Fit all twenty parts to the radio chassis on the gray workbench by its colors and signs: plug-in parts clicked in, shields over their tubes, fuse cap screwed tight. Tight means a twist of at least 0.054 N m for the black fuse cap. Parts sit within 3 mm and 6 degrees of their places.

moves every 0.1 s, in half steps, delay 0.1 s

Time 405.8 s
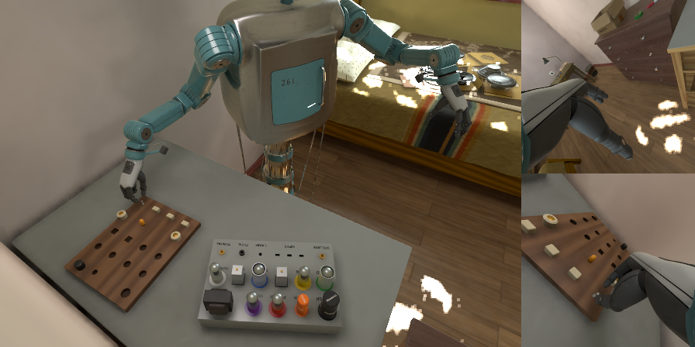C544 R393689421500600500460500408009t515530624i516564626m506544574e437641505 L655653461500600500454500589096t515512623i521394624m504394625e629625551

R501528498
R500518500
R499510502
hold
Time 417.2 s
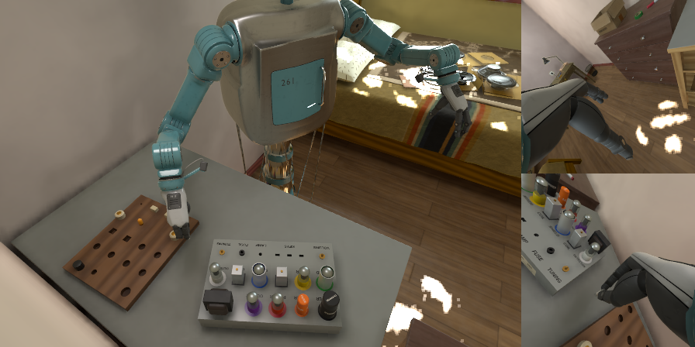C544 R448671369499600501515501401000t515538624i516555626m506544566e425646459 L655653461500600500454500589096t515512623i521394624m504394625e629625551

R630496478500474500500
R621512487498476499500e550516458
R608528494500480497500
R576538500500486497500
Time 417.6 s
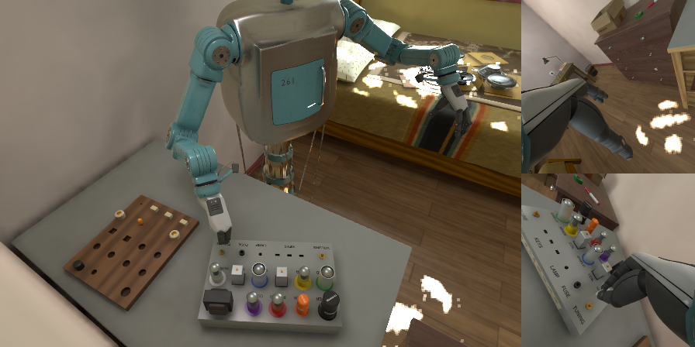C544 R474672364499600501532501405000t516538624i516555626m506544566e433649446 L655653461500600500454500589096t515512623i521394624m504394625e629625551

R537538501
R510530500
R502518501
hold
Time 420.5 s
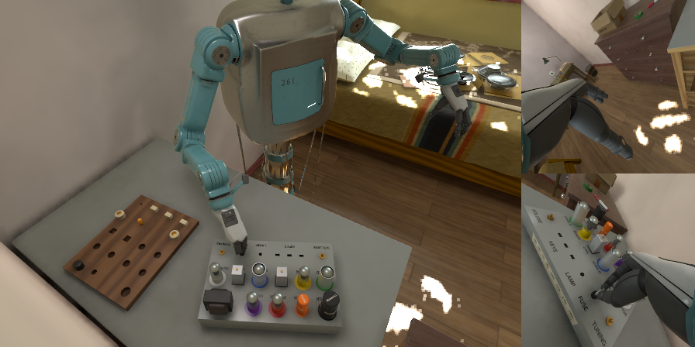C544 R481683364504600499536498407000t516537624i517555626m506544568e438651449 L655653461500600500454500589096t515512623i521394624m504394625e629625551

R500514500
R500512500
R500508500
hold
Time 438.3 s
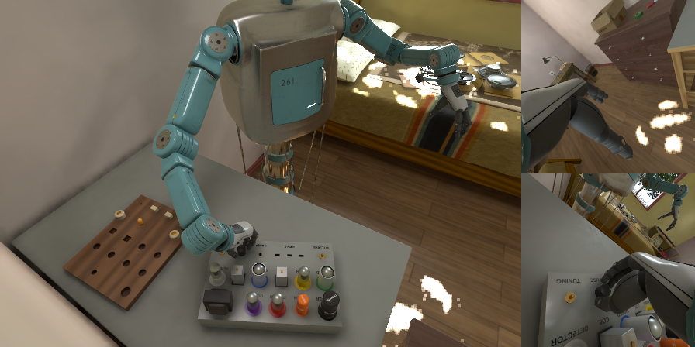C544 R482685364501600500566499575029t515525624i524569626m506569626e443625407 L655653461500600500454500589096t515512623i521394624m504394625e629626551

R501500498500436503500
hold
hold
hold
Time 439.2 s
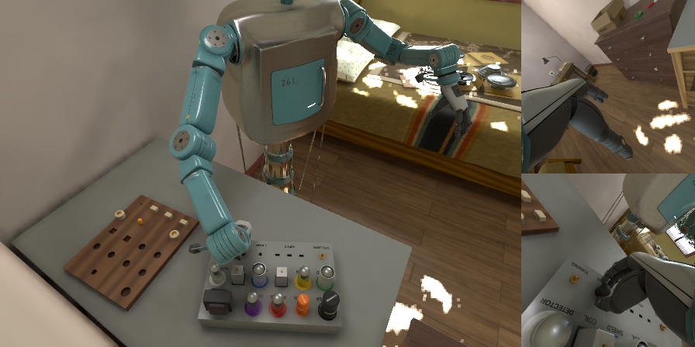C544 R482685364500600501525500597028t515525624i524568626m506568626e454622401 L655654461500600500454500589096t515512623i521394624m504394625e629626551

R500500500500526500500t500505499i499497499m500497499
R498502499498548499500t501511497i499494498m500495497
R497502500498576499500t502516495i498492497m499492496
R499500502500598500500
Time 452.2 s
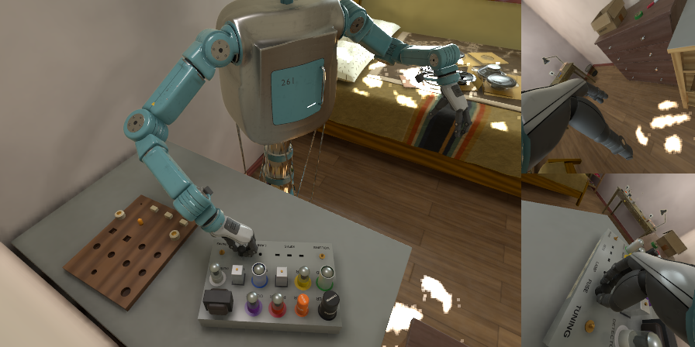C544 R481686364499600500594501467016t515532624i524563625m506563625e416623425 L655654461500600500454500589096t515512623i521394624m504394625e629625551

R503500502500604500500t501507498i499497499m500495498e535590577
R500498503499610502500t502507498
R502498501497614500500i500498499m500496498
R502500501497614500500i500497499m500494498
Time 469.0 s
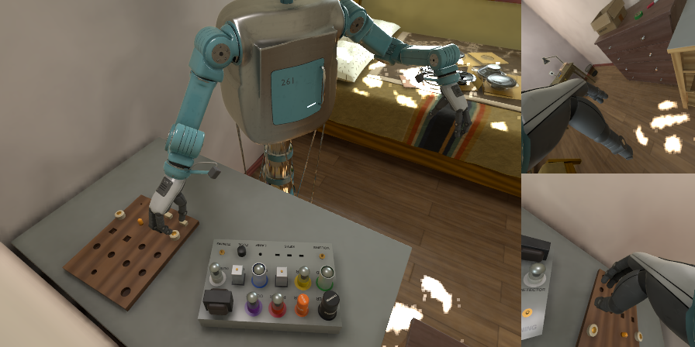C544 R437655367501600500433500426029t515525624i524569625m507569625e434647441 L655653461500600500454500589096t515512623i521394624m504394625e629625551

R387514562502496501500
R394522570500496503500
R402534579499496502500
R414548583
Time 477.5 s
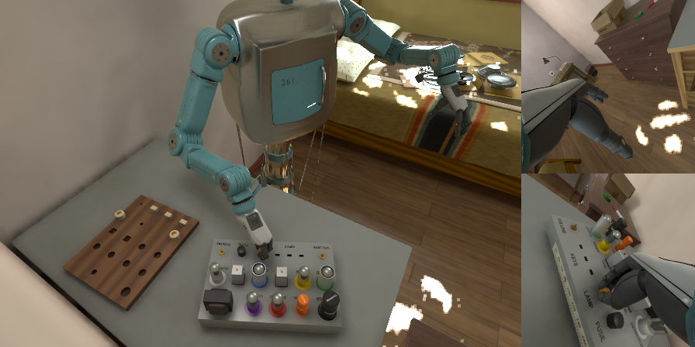C544 R495686364498600497549498413004t515536624i523553624m506557625e437648440 L655653462500600500454500589096t515512623i521394624m504394625e629625551

Rt501517494i499495498m499490495
Rt501521492i498493497m499488494
hold
R498518503
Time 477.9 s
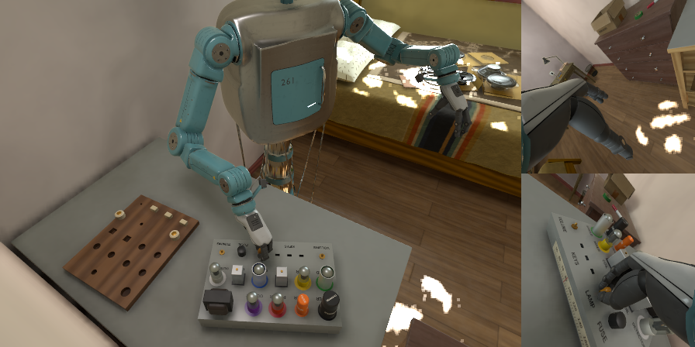C544 R495688364499600497548498413004t515536623i523552624m506557624e437648440 L655654462500600500454500589096t515512623i521394624m504394625e629625551

Rt502521492
R498512503t501511497i500497499m500494498
R499504502t499500500i500499500m500499500
R498498499t500499500i500501500m500501500
R500498500t500498500i500501500m500501500
R500498500t500498500i500502500m500502500
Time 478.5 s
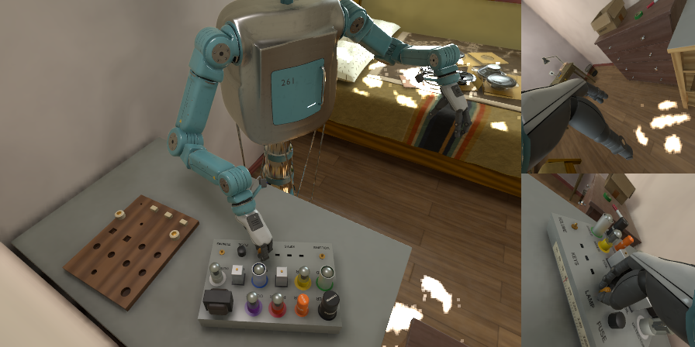C544 R495687364498600498549499413006t515534624i523554624m506558625e437648440 L655654461500600500454500589096t515512623i521394624m504394625e629625551

R500496500t500498500i500502500m500503500
R498484499t500493500i501511500m500509500
R498464499i500513500m500509500
R480450500500508500500i500510501m500506501
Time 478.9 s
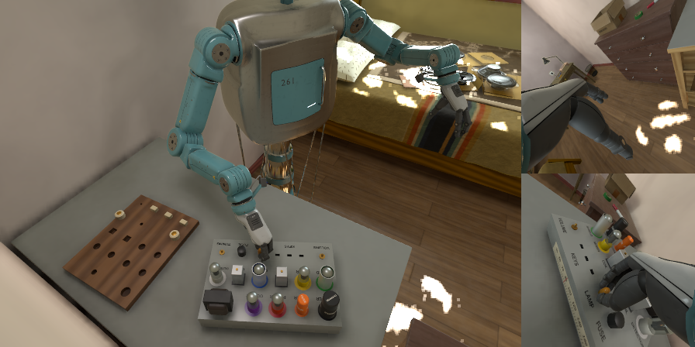C544 R495686364498600498549499413014t515531624i523558624m506562625e437648440 L655653461500600500454500589096t515512623i521394624m504394625e629625551

R450446502500520500500i500504501
R417458510501532498500
R388474518501542498500t500499501
R375492528501548498500e461498571
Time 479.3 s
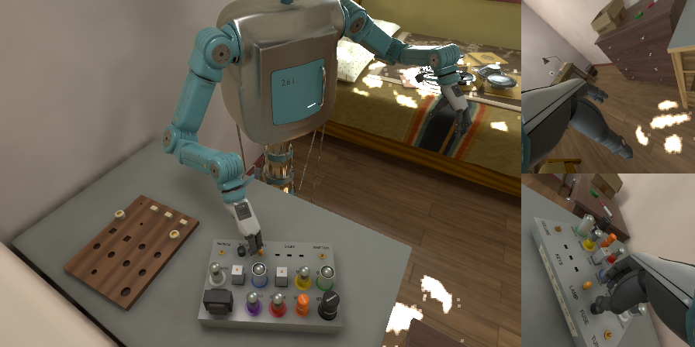C544 R486676365498600498537499407026t515527624i524568625m506568626e431646441 L655653461500600500454500589096t515512623i521394624m504394625e629625551

R374502540501552498500
R380510555503554500500
R385512565502554501500
R392518576500554500500
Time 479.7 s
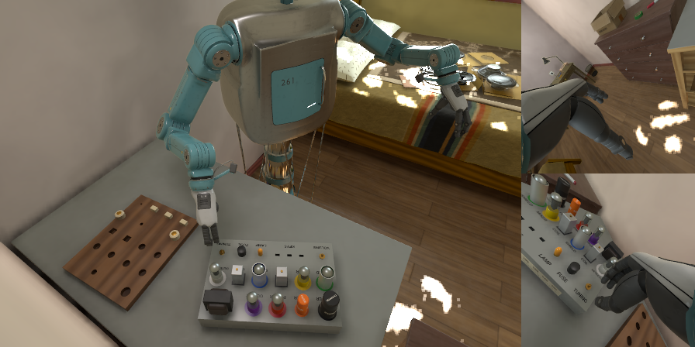C544 R460675373500600499501499400027t515526625i524567625m506568626e424646458 L655653461500600500454500589096t515512623i521394624m504394625e629625551

R402524586501552498500
R415534588503548500500
R430548585502542501500
R453554565502530501500
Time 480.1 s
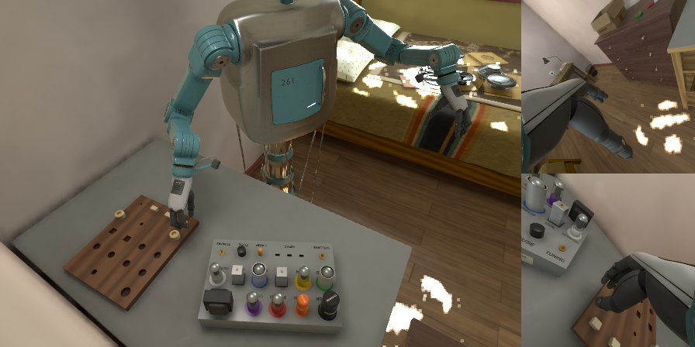C544 R439680390501600500464500407027t515526625i524567625m506568626e426645481 L655653461500600500454500589096t515512623i521394624m504394625e629625551

R476548535
R493532510500504500500
R500518500500502500500
hold
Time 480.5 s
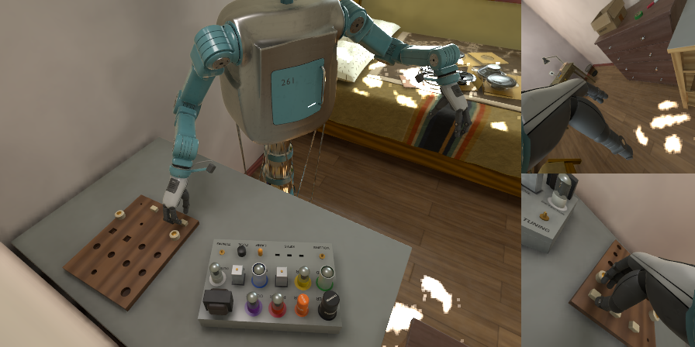C544 R432689398500600500452500412027t515526625i524567625m506568626e431645492 L655653461500600500454500589096t515512623i521394624m504394625e629625551

hold
R500500500
hold
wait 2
R500516500
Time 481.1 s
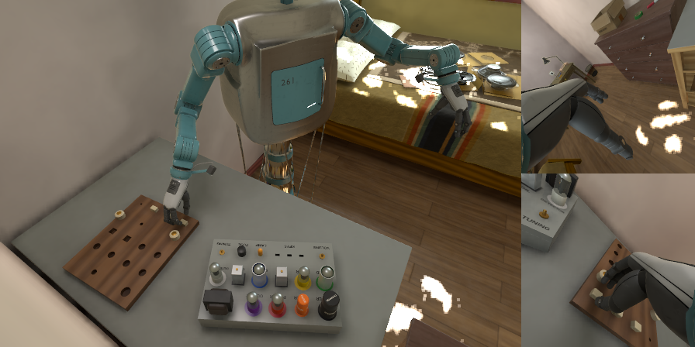C544 R432690398500600500451501413027t515526625i524567625m506568626e431645492 L655653461500600500454500589096t515512623i521394624m504394625e629625551

R500530500500498500500
R500528500
R500518500
R500510500
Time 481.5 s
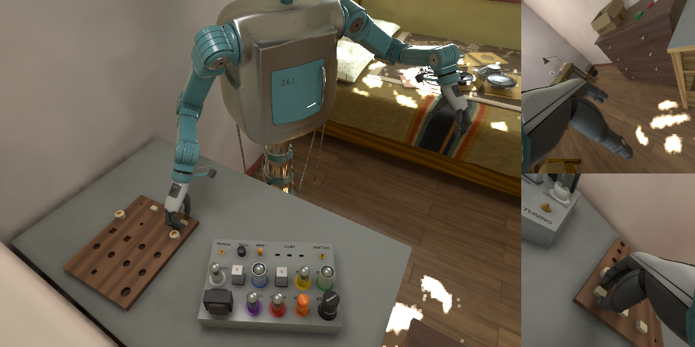C544 R432694398500600501452501412027t515526625i524567625m506568626e432646492 L655653461500600500454500589096t515512623i521394624m504394625e629625551

hold
hold
hold
Rt500506500i500495500m501494500
hold
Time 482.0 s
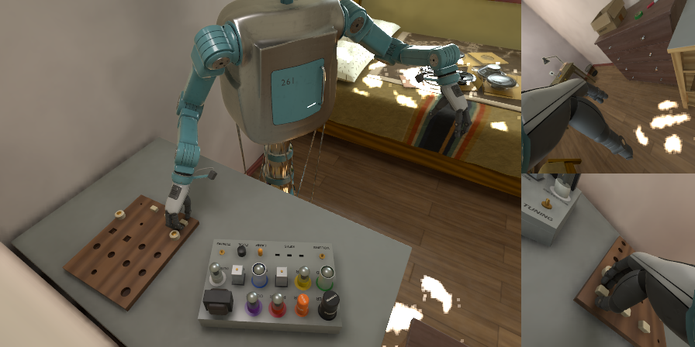C544 R432695398500600500452500412027t515526625i524567625m506568626e433646492 L655653461500600500454500589096t515512623i521394624m504394625e629625551

Rt500506500i500495500m500494500
Rt500505500i500495500m500494500
Rt500505500i500495500m500494500
Rt500501500i500494500m500498500
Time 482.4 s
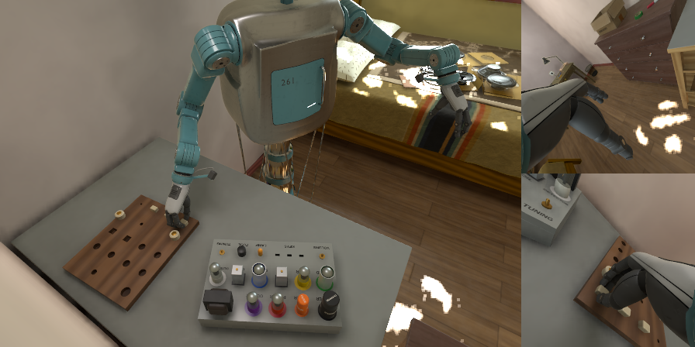C544 R432695398500600500452500412014t515532625i524561626m507561626e433646492 L655653461500600500454500589096t515512623i521394624m504394625e629625551

Rt501514495i499494498m499493496
Rt503527489i498489495m499488493
R500488500t504530487i497488494m499487493e491494498
R501464498i497487495m499486494e485492496
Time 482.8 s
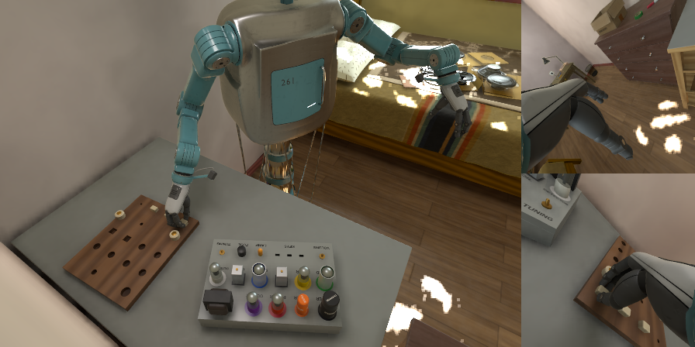C544 R432694398500600500452501412010t515534624i524560625m507559625e432645492 L655653461500600500454500589096t515512623i521394624m504394625e629625551

R512442484500498500500t504531486i497485494m499484492e483500477
R533430460500494500500t504532485i498483494m499483492e484512445
R557432435500490500500
R576444420502488501500t503530486i497484494m498484492
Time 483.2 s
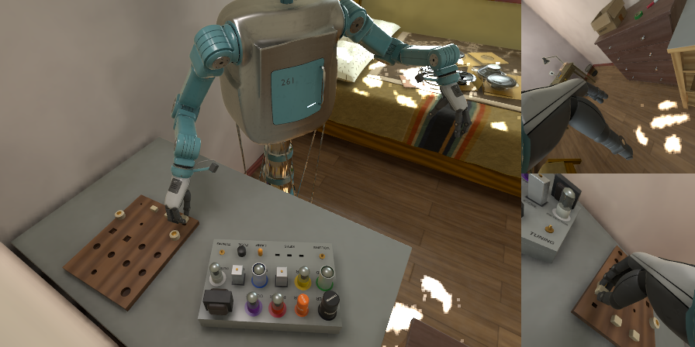C544 R437683393500600500455500411010t515535624i524559625m508559626e430646487 L655653462500600500454500589096t515512623i521394624m504394625e629625551

R591458414500486500500t503529487i496486494
R600470415500484500500t503526489i497487495m497486493
R608480424500484500500t503525490i498488495
R615486432500484500500t503524491m498487494
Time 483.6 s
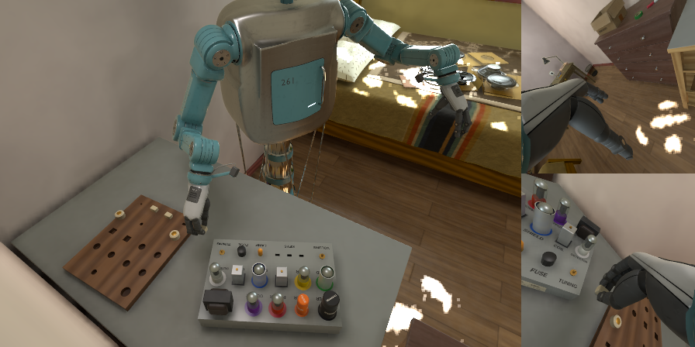C544 R457675375500600501464501407010t515535624i524560625m507560626e434652463 L655653461500600500454500589096t515512623i521394624m504394625e629625551

R621488441498482499500
R626488450498482499500t503525490
R629490463498484499500
R632492472500484500500
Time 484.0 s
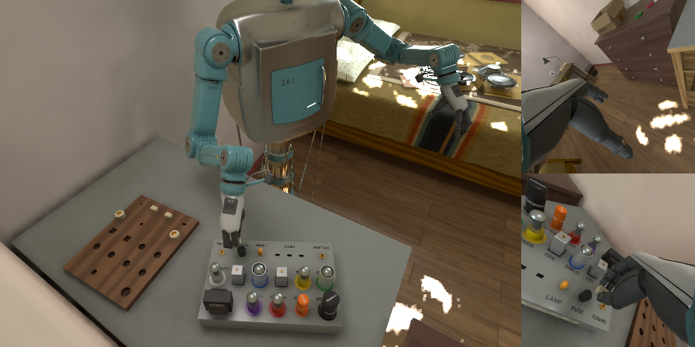C544 R482672364500600501476500403010t515534624i524560625m506559626e448653444 L655653461500600500454500589096t515512623i521394624m504394625e629625551

R633496484500484500500e575492454
R634502492500482497500t503526489i498487495m499486493e572490465
R626516500500484497500e554488468
R611534507498488499500e536486470
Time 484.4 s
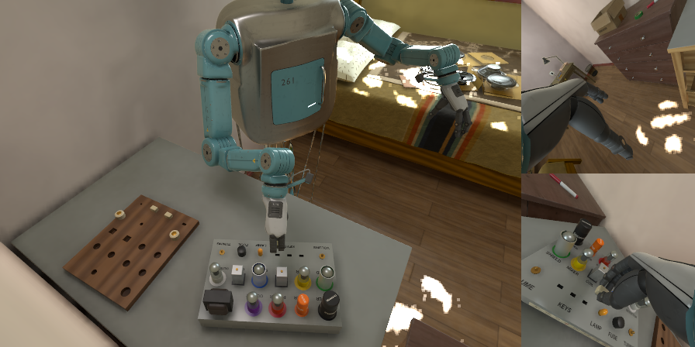C544 R511672361500600501488501401010t515534624i524559625m506559626e464652434 L655653461500600500454500589096t515512623i521394624m504394625e629625551

R578542507498492499500e516488479
R538542504e504496495
R509532502501498498500
R499518502
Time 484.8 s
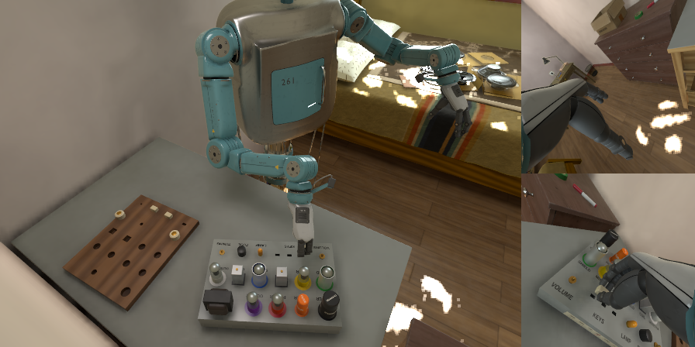C544 R524680362499600500492500400010t515534624i524559625m507559626e470650429 L655653461500600500454500589096t515512623i521394624m504394625e629625551

R500506500
hold
hold
hold
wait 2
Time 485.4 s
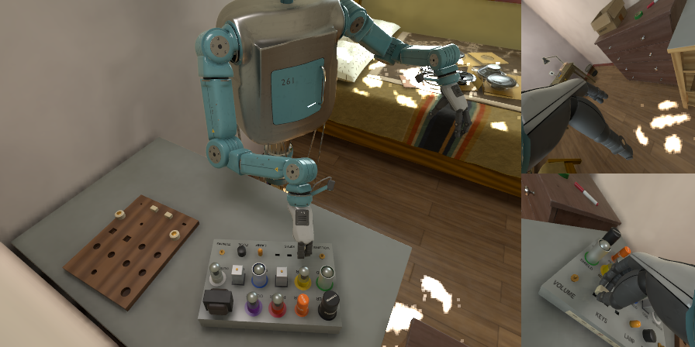C544 R524682362500600501493501400010t515534624i524559625m507559626e469650430 L655654461500600500454500589096t515512623i521394624m504394625e629625551

R498508499
R497514498
R498516499
R500512500
R500508500
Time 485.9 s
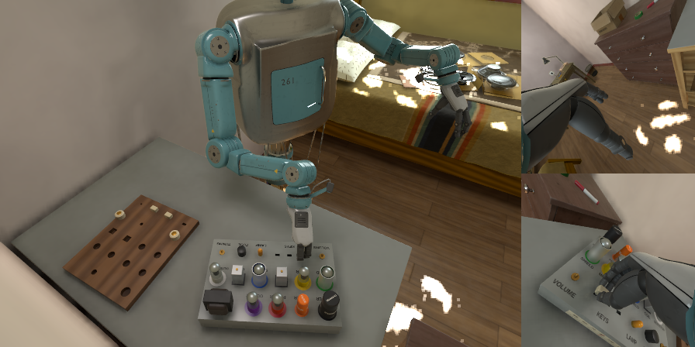C544 R524684361500600501493501400010t515534624i524559625m507559626e469650430 L655653461500600500454500589096t515512623i521394624m504394625e629625551

hold
hold
hold
R500504500
R500512500
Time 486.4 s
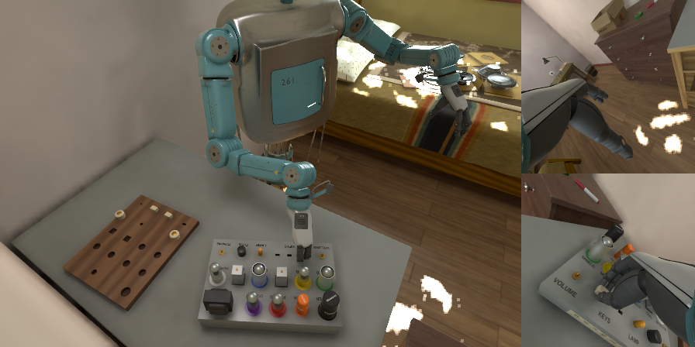C544 R524685361500600501493501400010t515534624i524559625m507559626e469650431 L655653461500600500454500589096t515512623i521394624m504394625e629625551

R500520503
R499526504
R496534505
R495540506t504528489i497487495
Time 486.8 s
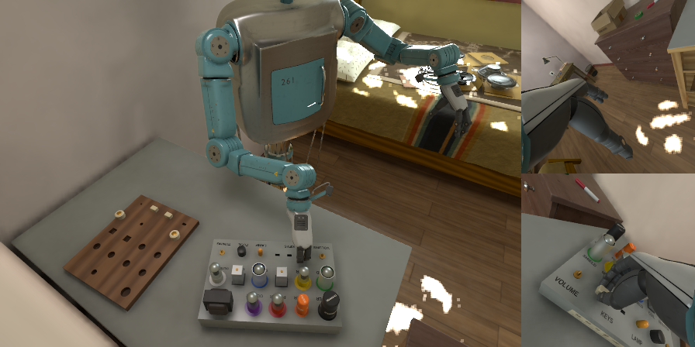C544 R524687361500600500493500400010t515534624i524559625m506559625e469651431 L655653462500600500454500589096t515512623i521394624m504394625e629625551

R495540506t504530487i497486495m499485493
Rt504533485i497485494m499485493
R496536509t504534484m499484493
Ri497484494
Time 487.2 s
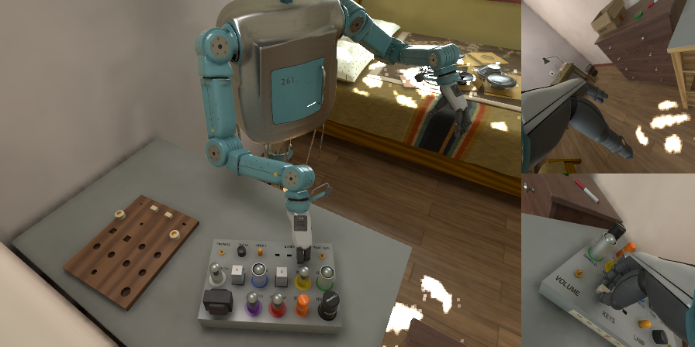C544 R524688361501600498493498400009t515534624i524559625m507559624e469651432 L655654462500600500454500589096t515512623i521394624m504394625e629625551

R497536508
hold
R497530508t502521492i499490496m498490496
R499512504t500503499i500498499m499498499
R502502504t500499500i500501500m499500500
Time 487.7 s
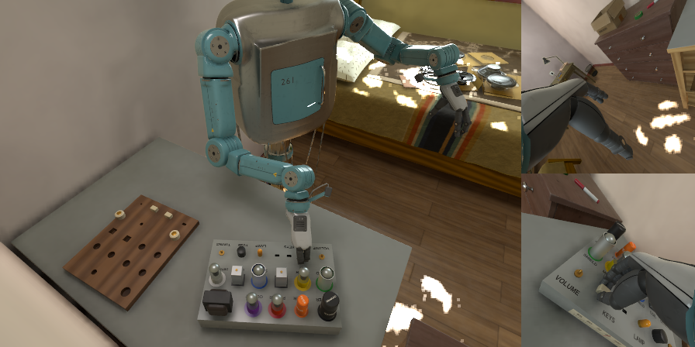C544 R524688361500600499493499400010t515535624i524560625m509560625e469651432 L655654462500600500454500589096t515512623i521394624m504394625e629625551

R503500502t500498500m500501500
R502498504t500498500i500501500
R500498503t500498500i500502500m501501500
R502490501t500493500i500506499m500506499
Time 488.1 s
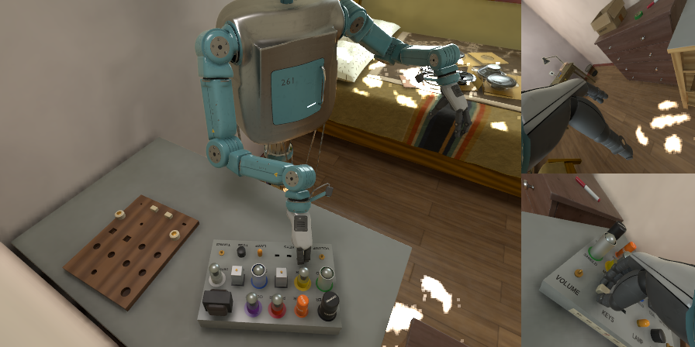C544 R524687361499600500493500400015t515532624i524563625m509562625e469651431 L655653461500600500454500589096t515512623i521394624m504394625e629625551

R500468500t500494500i500507499m499507499
R494438498i500506500m498506500
R481406495500502500500i500501501m498502501
R460390492500504500500m499499501e485482466
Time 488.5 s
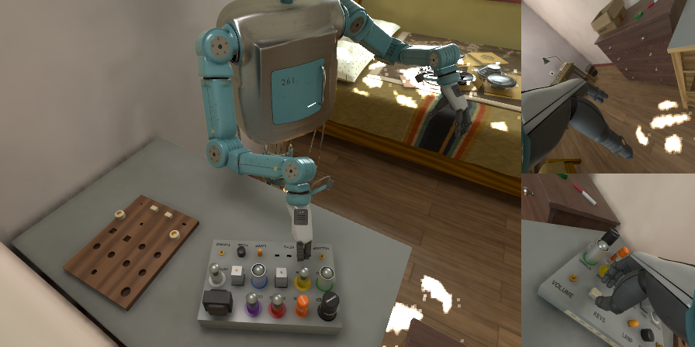C544 R523678361500600500493500400028t515526624i524569625m507569625e469650430 L655653461500600500454500589096t515512623i521394624m504394625e629625551

R434390490500506500500e470480464
R410406492500508500500e456480472
R392424493500510500500
R380444499502512501500
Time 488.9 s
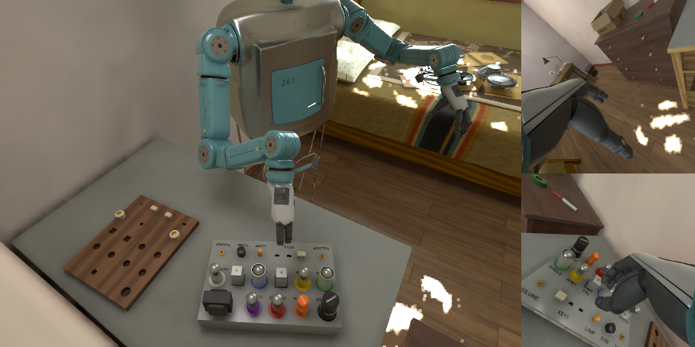C544 R508657359500600500488500401027t515526624i524568626m507568626e464646424 L655653461500600500454500589096t515512623i521394624m504394625e629625551

R372460506502514501500
R369476513502514501500
R369488523502514501500
R372496533499514502500
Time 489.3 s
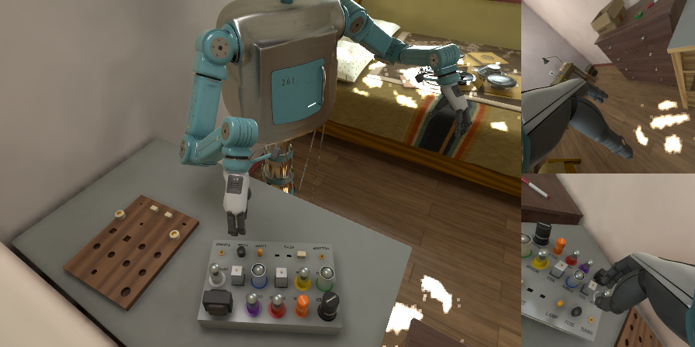C544 R481649361501600500478501402027t515526624i524568626m507568626e448645426 L655653461500600500454500589096t515512623i521394624m504394625e629625551

R374504543499514502500
R377510552502516501500
R383516561502516501500
R388524571500514500500
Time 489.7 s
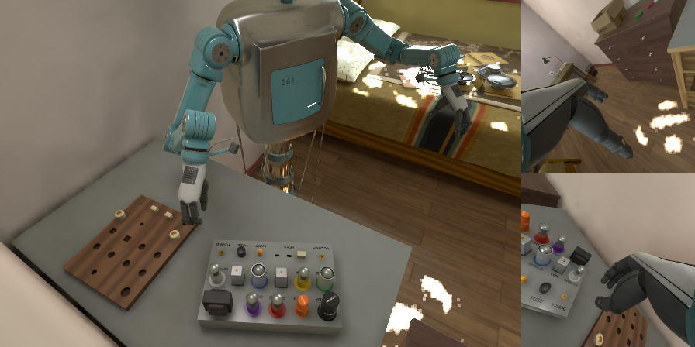C544 R455650371501600500468500405027t515526624i524568626m507568626e433646440 L655653461500600500454500589096t515512623i521394624m504394625e629625551

R395534578500514503500
R403542584500514503500
R413552587502514501500
R422566586500512500500
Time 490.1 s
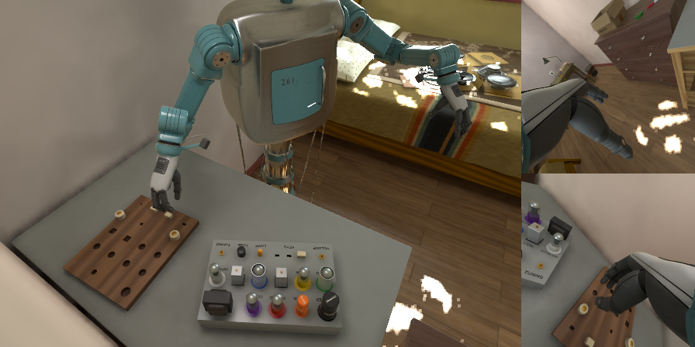C544 R431659390501600500458500409027t515526624i524568626m507568626e427648473 L655653461500600500454500589096t515512623i521394624m504394625e629625551

R434582580500510500500e513474638
R448596568502508501500e488446622
R465606549502506501500e473440588
R479602531500504500500e477454550
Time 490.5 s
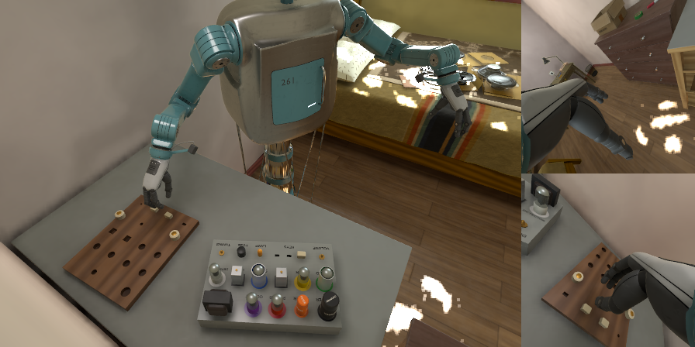C544 R420675403500600501453501412027t515526624i524568626m507568626e428642494 L655653461500600500454500589096t515512623i521394624m504394625e629625551

R491576516e486478522
R498542503e496494505
R500520500e501502498
Re503502500
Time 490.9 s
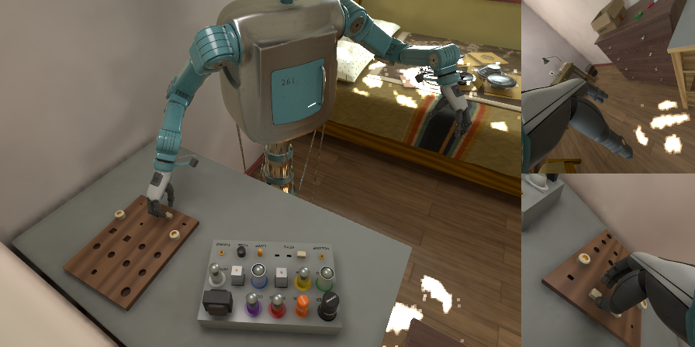C544 R418689406500600500452501412027t515526624i524568626m507568626e425636501 L655653461500600500454500589096t515512623i521394624m504394625e629625551

R500502500
hold
hold
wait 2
R500514500
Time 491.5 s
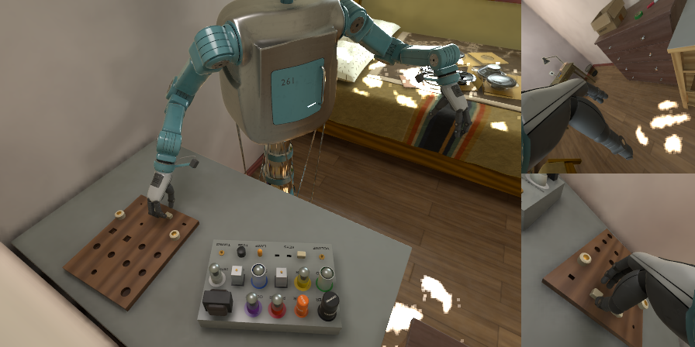C544 R418690406500600500452500412027t515526624i524568626m507568626e425636500 L655653461500600500454500589096t515512623i521394624m504394625e629625551

R500528500
R500528500
R501520498
R501508498499500502500
